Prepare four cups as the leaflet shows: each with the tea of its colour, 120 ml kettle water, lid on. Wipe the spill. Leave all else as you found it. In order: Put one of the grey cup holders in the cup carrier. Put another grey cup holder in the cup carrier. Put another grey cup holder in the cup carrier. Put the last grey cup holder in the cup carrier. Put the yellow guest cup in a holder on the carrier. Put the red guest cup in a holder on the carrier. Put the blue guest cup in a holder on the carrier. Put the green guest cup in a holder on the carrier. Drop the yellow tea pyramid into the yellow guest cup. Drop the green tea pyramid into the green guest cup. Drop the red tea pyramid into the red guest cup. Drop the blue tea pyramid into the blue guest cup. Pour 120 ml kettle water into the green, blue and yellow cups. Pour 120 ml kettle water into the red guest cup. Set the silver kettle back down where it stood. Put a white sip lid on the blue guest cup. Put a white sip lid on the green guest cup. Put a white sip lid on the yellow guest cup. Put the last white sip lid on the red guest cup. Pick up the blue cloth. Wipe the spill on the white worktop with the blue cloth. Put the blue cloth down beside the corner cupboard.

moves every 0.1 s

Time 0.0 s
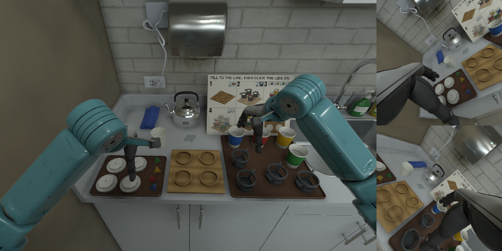C539 R548596355500600500480500598096t515488623i521606624m504606625e597588290 L463596332500600500520500402096t515512623i521394624m504394625e417588273 E489538

hold
E499507
E498523
E497536
E497534
hold
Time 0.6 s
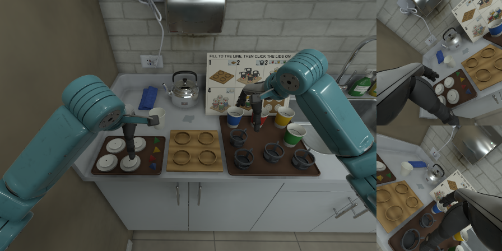C545 R546593357500600500479500598096t515488623i521606624m504606625e596585292 L462594333500600500521500402096t515512623i521394624m504394625e417585274 E488545

hold
hold
hold
hold
hold
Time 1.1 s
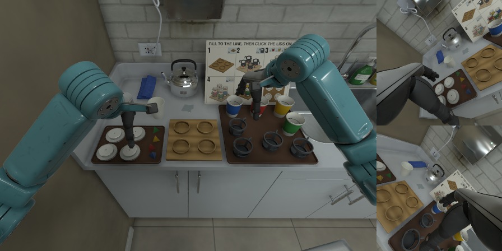C547 R546593357500600500479500598096t515488623i521606624m504606625e596584293 L462593333500600500521500402096t515512623i521394624m504394625e417584274 E488547

hold
R500497500 L500497500e504500499
R500490500e499490499 L500490500e510498496
R500481500e499482499 L500481500e514492494
R500476499e499477499 L501476499e515488495
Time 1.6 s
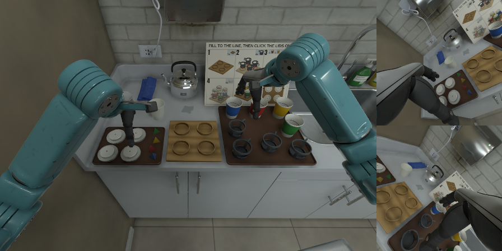C547 R546592358500600500479500598096t515488623i521606624m504606625e596584293 L462593334500600500521500402096t515512623i521394624m504394625e420587273 E488547

R500475499e499477500 L500475499e515486496
R500478500e498479499 L500478500e515487495
R500483501e499481497 L500484501e514489493
L500493501e513497493
Le508502497
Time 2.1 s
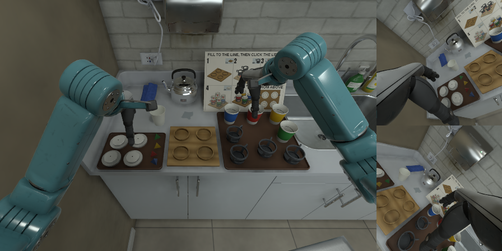C547 R545593359500600500479500598096t515488623i521606624m504606625e595585294 L462594335500600500521500402096t515512623i521394624m504394625e427592272 E488547

hold
R500499501 L500499500
hold
hold
B501498500
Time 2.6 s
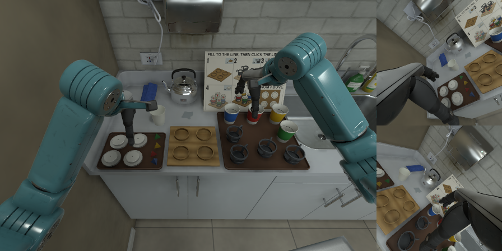C547 R545593359500600500479500598096t515488623i521606624m504606625e595585294 L462593335500600500521500402096t515512623i521394624m504394625e428592271 E488547

B506492499
B514482498
B522472497
B529464497
B533457496
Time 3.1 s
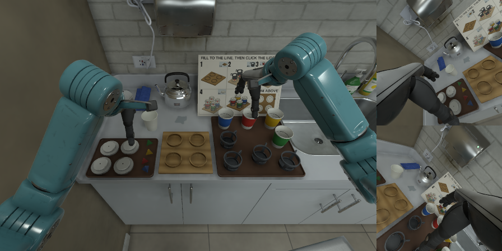C547 R546593359500600500479500598096t515488623i521606624m504606625e595585294 L462593335500600500521500402096t515512623i521394624m504394625e428592272 E488547

B537452495
B539450495
B539450495
B537451495
B534455496
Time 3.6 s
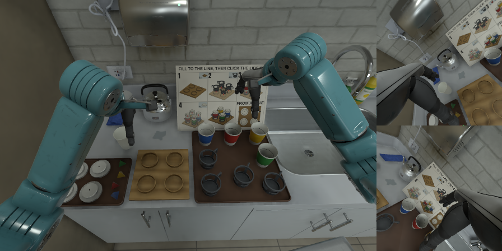C547 R545593359500600500479500598096t515488623i521606624m504606625e595585293 L462593335500600500521500402096t515512623i521394624m504394625e428592271 E488547

B530461496
B525469497
B518478498
B510487499
hold
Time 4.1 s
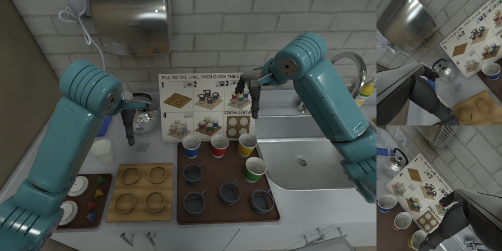C547 R545593359500600500479500598096t515488623i521606624m504606625e595584293 L461593335500600500521500402096t515512623i521394624m504394625e428592271 E488547

hold
hold
hold
hold
hold
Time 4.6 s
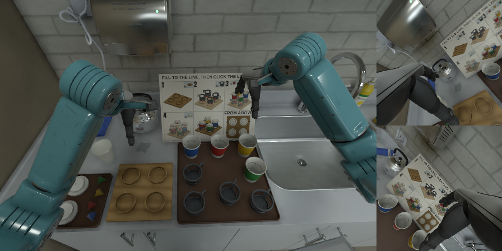C547 R545593359500600500479500598096t515488623i521606624m504606625e595585293 L462593335500600500521500402096t515512623i521394624m504394625e428592271 E488547

hold
hold
hold
hold
hold
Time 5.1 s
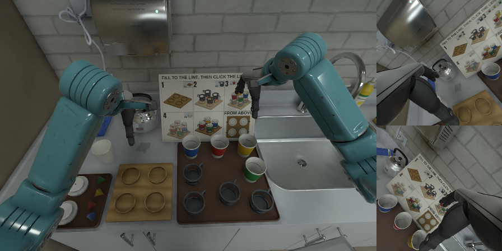C547 R545593359500600500479500598096t515488623i521606624m504606625e595585294 L462593335500600500521500402096t515512623i521394624m504394625e428592271 E488547

Li501500500
Lm501500500
Li502500500m502500500
hold
hold
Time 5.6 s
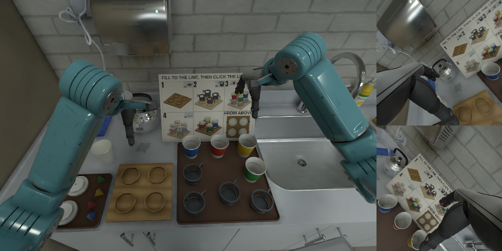C547 R545593359500600500479500598096t515488623i521606624m504606625e595585294 L462593335500600500521500402096t515512623i523395624m506394625e428592271 E488547

hold
hold
hold
L507505500500507500500t500496501i501506501m500504500e493499499
L514511500500515500500m500505500e486498498
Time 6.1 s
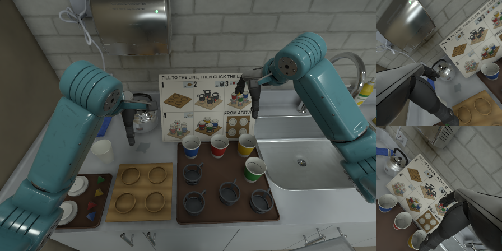C547 R545593359500600500479500598096t515488623i521606624m504606625e595585294 L463594335500600500518500402096t515511623i523396625m506395625e427592271 E488547

L522517500500523500500t500496501m500505500e478494498
L528521499500530500500t500496501i500501500m500501500e475491499
L532524499500534499500t500492502i499503501m500502501e482494499
L534526499500535499500t500498500i500501500m500501500
L534526499500536499500t500496501i500503501m500503500
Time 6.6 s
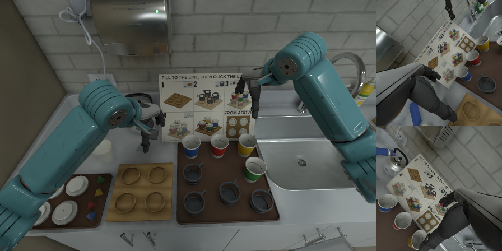C547 R545593359500600500479500598096t515488623i521606624m504606625e595585294 L477605335499600500466500406087t515503625i524402626m506400626e419589271 E488547

L535526499500536499500t500494501i500504501m500504500
L535526499500536499500t500502500i500498500m501500500
L535526500500536499500t500504499i500497499
L534530500500536499500
L532535500500534499500
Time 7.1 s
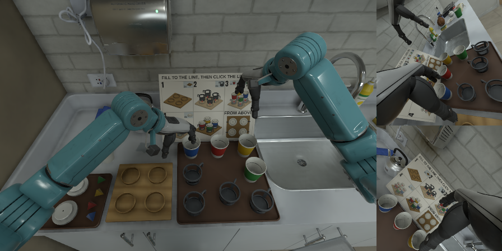C547 R545593359500600500479500598096t515488623i521606624m504606625e595585294 L495619334499600500416499446089t515505625i524401626m507401626e425588274 E488547

L526539499500528499500
L520541499501520499500
L513541499501513500500
L508539500500508500500
L504534500500504500500e511502499
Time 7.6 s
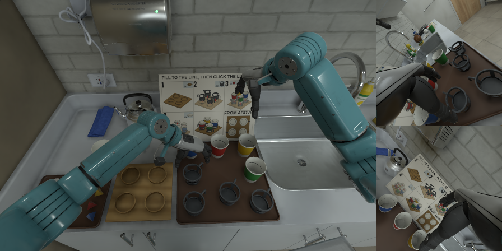C547 R545593359500600500479500598096t515488623i521606624m504606625e595585294 L504640334500600500403500478090t515505625i524401625m507400626e437589276 E488547

L501527500e505500500
L499515500e501499500
hold
hold
hold
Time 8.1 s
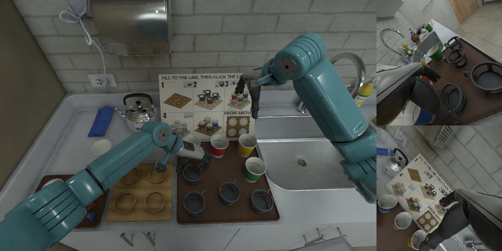C547 R545593359500600500479500598096t515488623i521606624m504606625e595585294 L505648334500600500402500479090t515505625i524401625m507400626e438589276 E488547

hold
L501505500
L501511500e503499501
L501514500e502497503
L499514501t500498500i500503500m499502500e502496503
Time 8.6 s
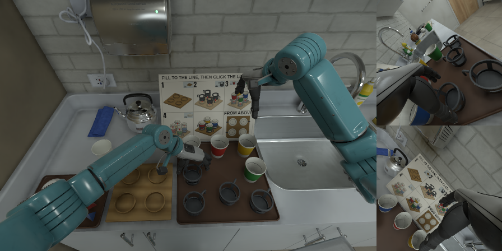C547 R545593359500600500479500598096t515488623i521606624m504606625e595585294 L505651334500600500402500479090t515505625i524401625m507400626e439588276 E488547

L499514500t500493500i500509500m499508500e504498502
L500512500t500489500i500512500m500512500e504499501
L500508500t500490500i500511500m500512500
Lt500492500i500505500m500505500
Lt500502500i500501500m500500499
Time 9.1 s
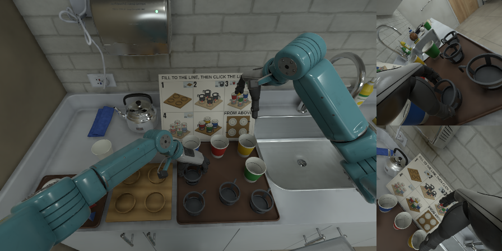C547 R545593359500600500479500598096t515488623i521606624m504606625e595585294 L505656334500600500402500479068t516496625i524413625m506412626e441588277 E488547

Lt500494500i500503500m500503499
Lt500486500i499507500m500507499
Lt500480499i499510500m500509499
Lm500509499
L498493500500499500500t501480499i499511500m500511499
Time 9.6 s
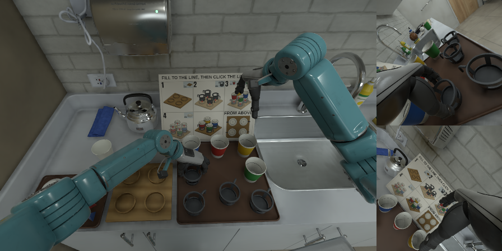C547 R545593359500600500479500598096t515488623i521606624m504606625e595585294 L505656334500600500402500479066t515494625i524413625m506413625e441588277 E488547

L495482500500495500500
L488475501500486500500
L478477501500475500500m500510499
L470484500500467500500
L467491500500463499500
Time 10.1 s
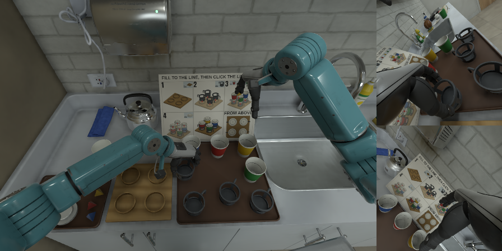C547 R545593359500600500479500598096t515488623i521606624m504606625e595585294 L496646334499600500414499449066t515494625i524414626m506413625e425589273 E488547

L467496500500462499500
L467499501500462500500
L467500501500462500500
L467500501500462500500
L467500500500462500500
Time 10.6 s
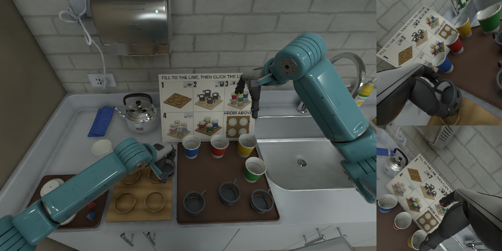C547 R545593359500600500479500598096t515488623i521606624m504606625e595585294 L480645335500600500460500408066t515494625i524414626m506413625e417597261 E488547

L467500501500462500500
L467500501499462501500e507509491
L467500501499462501500e510507495
L467500501500462501500e512506497
L467501500500461501500e514505499
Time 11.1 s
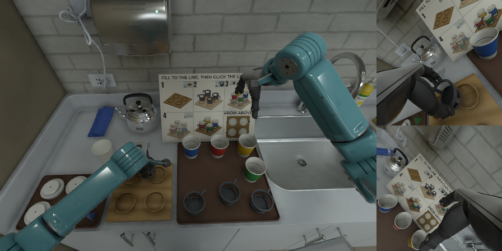C547 R545593359500600500479500598096t515488623i521606624m504606625e595585294 L461645335500600500534500406066t515494625i524414626m506413625e421602256 E488547

L468501500500462500500
L468503500499463500500
L473507500499468501500
L481511500499477501500
L490511500499487500500
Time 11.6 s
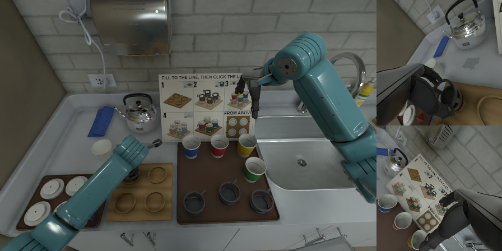C547 R545593359500600500479500598096t515488623i521606624m504606625e595585294 L446647335500600501581500441066t515494625i524414626m506413625e428603257 E488547

L496506500
L499501499500499500500
L500500499500500501500
hold
L501500501
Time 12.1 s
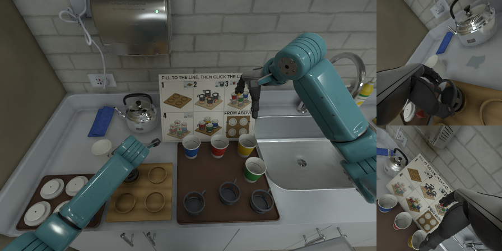C547 R545593359500600500479500598096t515488623i521606624m504606625e595585294 L445649335500600500584500445066t515494625i524414626m506413625e429604257 E488547

hold
hold
L500504500
L500507501
L500509501
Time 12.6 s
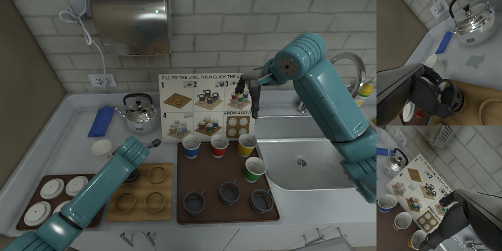C547 R545593359500600500479500598096t515488623i521606624m504606625e595585294 L445650335500600500584500445066t515494625i524414626m506413625e429604258 E488547

L500508501
L500508500
L500507500t501485499i499508499m500507499
L500505500t500495500i500503500m500503500
L500503500t500501500i500499500m500499500
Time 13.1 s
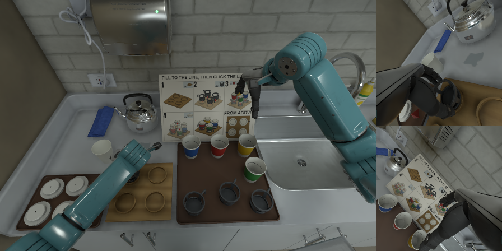C547 R545593359500600500479500598096t515488623i521606624m504606625e595585294 L445654335500600500584500445067t515495625i524414625m506413625e430604257 E488547

Lt500501500i500498500m500498500
Lt500501500i500498500m500498500
Lt500502500i500498500m500498500
Lt500506500i500493500m500493500
Lt500510500i500491500m500490500
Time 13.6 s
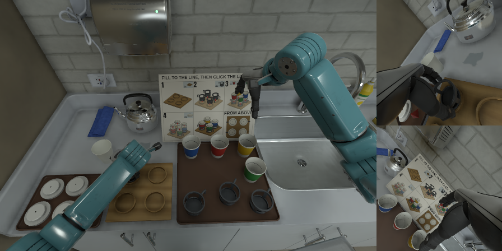C547 R545593359500600500479500598096t515488623i521606624m504606625e595585294 L445654335500600500584500445075t515499625i524409625m506409625e430604257 E488547

Lt500506500i500491500
Lt500503500
L501495499500501500500
L503485498500505500500
L509480495500512500500e487499497
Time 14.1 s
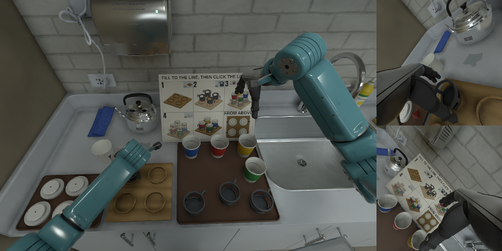C547 R545593359500600500479500598096t515488623i521606624m504606625e595585294 L445652335500600500582500443090t515506625i524400625m506401625e429604257 E488547

L518483492500522500500e482500493
L524489489500530500500e479501489
L527495487500534500500
L528498486499536500500
L528499486499536499500
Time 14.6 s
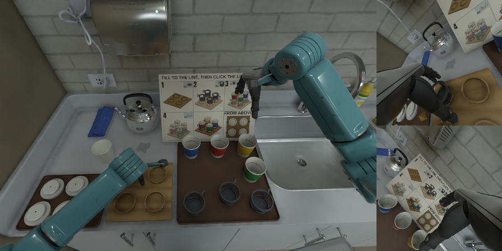C547 R545593359500600500479500598096t515488623i521606624m504606625e595585294 L457646330499600500542501409090t515506625i524400625m506401625e419604252 E488547

L527499487500535499500
L527499487500535499500
L528498488499535500500e482490504
L528498488499535500500e484488508
L527498488500535499500e487487510
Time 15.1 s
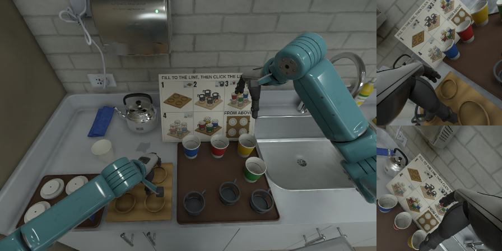C547 R545593359500600500479500598096t515488623i521606624m504606625e595585294 L472645323499600500479500402090t515506625i524400625m506401625e411600252 E488547

L527499487500536499500
L528499487499536499500
L527499488499535500500
L527498488500535499500
L528498488500535499500
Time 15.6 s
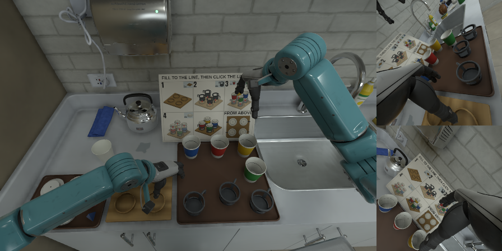C547 R545593359500600500479500598096t515488623i521606624m504606625e595585294 L486645316500600501424500435090t515506625i524400625m506401625e408593260 E488547

L528498488499535500500
L528498488499535500500
L528499488499535500500
L527500488500534500500
L523503490500530499500
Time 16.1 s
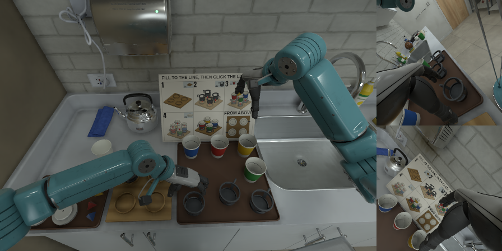C547 R545593359500600500479500598096t515488623i521606624m504606625e595585294 L500644310500600500401500486090t515506625i524400625m506401625e417587272 E488547

L516508492500521499500
L509510496500512500500
L504506498500505500500
L501502499
hold
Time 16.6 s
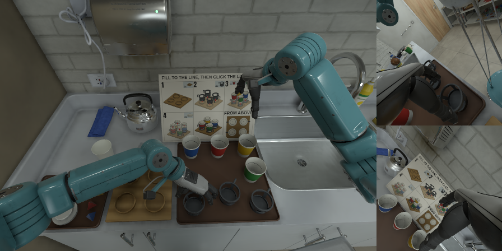C547 R545593359500600500479500598096t515488623i521606624m504606625e595585294 L506647307500600500401500514090t515506625i524400625m506401625e424587274 E488547

hold
L500505500
L500511500
L500514500
L500515500t500499500i500503500m500503500
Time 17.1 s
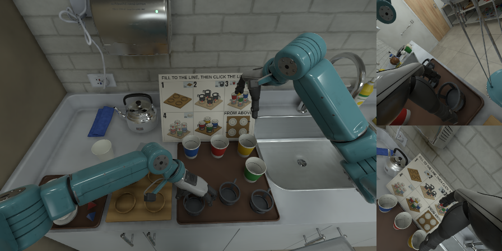C547 R545593359500600500479500598096t515488623i521606624m504606625e595585294 L506651307500600500401500513090t515506625i524400625m506401625e425589273 E488547

L500514500t500493500i500508500m500509500
L500513500t500490500i500512500m500512500
Lt500490499i500511500m500511500
Lt500491499i500504500m500505500
L500500500t500502500m500501500
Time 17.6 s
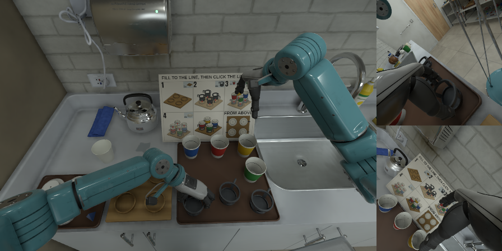C547 R545593359500600500479500598096t515488623i521606624m504606625e595585294 L506656307500600500401500513068t515496624i524413625m506413625e427591272 E488547

Lt500494501i499503500m500503500
Lt500487501i499507500m500507499
Lt501480500i499510500m500509499
Lt501481499
L498494500500498500500t501481499i499510500m500510499
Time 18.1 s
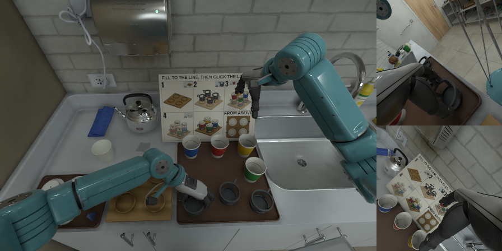C547 R545593359500600500479500598096t515488623i521606624m504606625e595585294 L506656307500600500401500513066t515495625i524414626m506414625e427591272 E488547

L495482500500495500500t501481499
L487475501500487500500
L477477501500475500500
L470484501500467500500
L468491501499464500500
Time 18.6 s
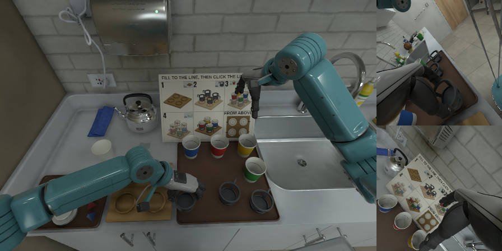C547 R545593359500600500479500598096t515488623i521606624m504606625e595585294 L499647307500600501401500487066t515495625i524414626m506414625e412589268 E488547

L467496501499463500500
L467499501500462500500
L467500501500462500500
L467500502500462500500
L466500502500462500500
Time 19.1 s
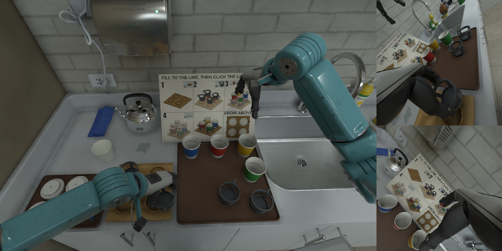C547 R545593359500600500479500598096t515488623i521606624m504606625e595585294 L481645308500600500431500428066t515495625i524414626m506414625e402596251 E488547

L466500502500462500500
L467500501500462501500
L467500501500462501500e505511482
L467501501500462501500e507510486
L467501502500462501500
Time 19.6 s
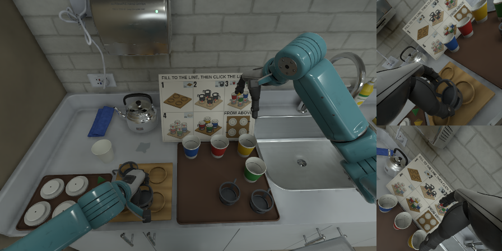C547 R545593359500600500479500598096t515488623i521606624m504606625e595585294 L462645308501600500499500400066t515495625i524414626m506414625e403602239 E488547

L467502502499463501500
L468503501499464500500
L472507501500469501500
L481511501500477501500
L489510500499486501500t500481499i500510500
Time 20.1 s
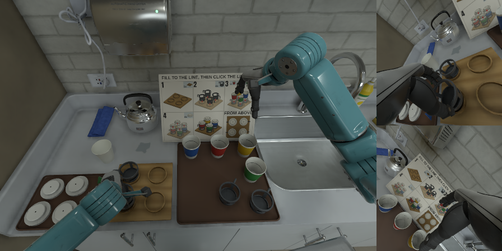C547 R545593359500600500479500598096t515488623i521606624m504606625e595585294 L447647309500600501554500416066t515495625i524414626m506414625e409607235 E488547

L496505500
L500502500500499500500
hold
hold
L500503500
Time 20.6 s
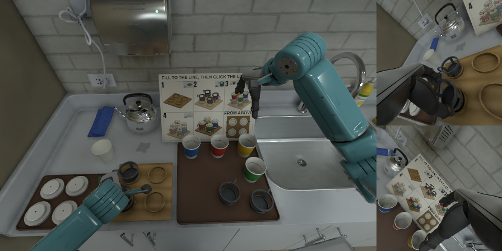C547 R545593359500600500479500598096t515488623i521606624m504606625e595585294 L446649309500600500559500419066t515495625i524414626m506414625e410607235 E488547

L500507500e498499501
L500509500
L499508501
L500508500
L500507500t500486500i499507500m500507499
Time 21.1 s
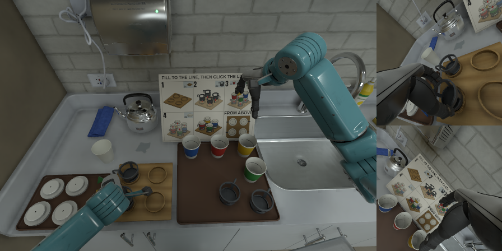C547 R545593359500600500479500598096t515488623i521606624m504606625e595585294 L445652309500600500559500419066t515495625i524414626m506414625e410607234 E488547

L500505500t500495500i500503500m500503500
L500503500t500501500i500499500m500499500
Lt500501500i500498500
Lt500501500i500498500m500498500
Lt500502500i500497500m500497500
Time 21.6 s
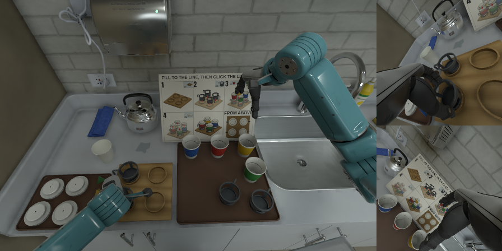C547 R545593359500600500479500598096t515488623i521606624m504606625e595585294 L445654309500600500559500419070t515497625i524412626m506412625e410607234 E488547

Lt500506500i500493500m500493500
Lt500509500i500490500m500489500
Lt500507500
Lt500502500
Li499499500
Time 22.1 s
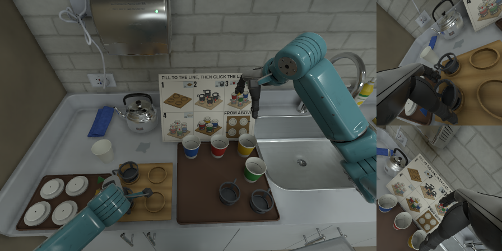C547 R545593359500600500479500598096t515488623i521606624m504606625e595585294 L445654309500600500559500419090t515506625i524401626m506401626e410607234 E488547

Ri501500500
Ri502500500m501500500
Rm502500500 Lt500501500
Rm502500500
Ri501500500
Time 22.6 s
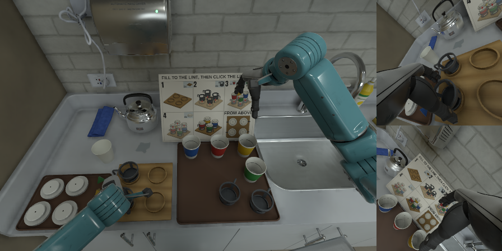C547 R545593359500600500479500598096t515488623i523605624m505606625e595585294 L445654309500600500559500419090t515506625i524401626m506401625e410607234 E488547

hold
hold
hold
Le505503496
Le515509488
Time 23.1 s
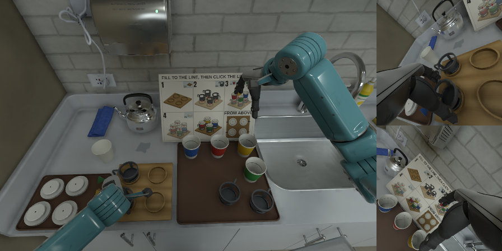C547 R545593359500600500479500598096t515488623i524605624m506606625e595585294 L445654309500600500559500419090t515506625i524401626m506401625e411608233 E488547

L501500500e524513482
Le529513481
L500500500e531512481
Le533511482
Le524507487
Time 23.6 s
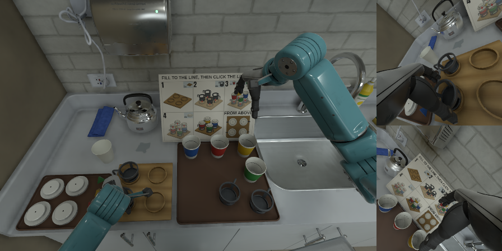C547 R545593359500600500479500598096t515488623i524605624m506606625e595585294 L446654309501600500558499419090t515506625i524401626m506401625e426614224 E488547

hold
hold
hold
hold
hold
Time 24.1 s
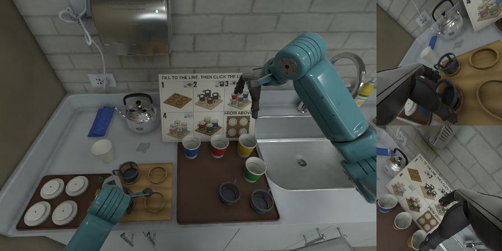C547 R545593359500600500479500598096t515488623i524605624m506606625e595585294 L446654309500600500559500419090t515506625i524401626m506401625e429615223 E488547

R503507492500496500500t500504501i500494501m500495500 L496488500
R506514483500491500500 L490477501500502500500
R510523472500486500500t500504501m500495500 L477470503500505500500
R513530464500482500500t500504501m500499500 L465470504500509500500
R515535458500480500500t500509502i500497501m500498501 L455473506500511500500
